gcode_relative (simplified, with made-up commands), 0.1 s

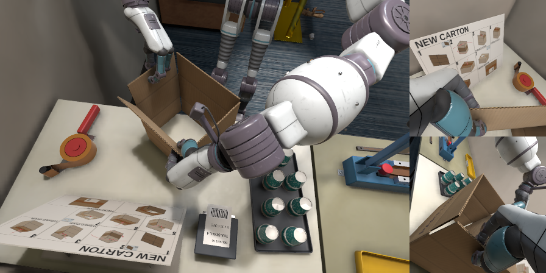R 639 -177 281, 33 -16 -93, 46 89 1, 0, tips 21 53 152, 30 70 154, 6 72 154. L 840 -18 261, -54 -47 -70, -84 28 46, 2, tips 22 -41 153, 26 -63 152, 6 -66 152. Base. Camera 1032 104 784, -44 -12 -89, -33 95 3

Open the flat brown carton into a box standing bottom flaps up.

T2 G91 G1 X0.0 Y0.0 Z0.0 A0.0 B0.0 C0.0 S5.8
T2 M100 (thumb) 0.0 2.2 1.0
T2 M100 (index) 0.0 -2.4 0.0
T2 M100 (middle) -0.4 -1.5 0.0
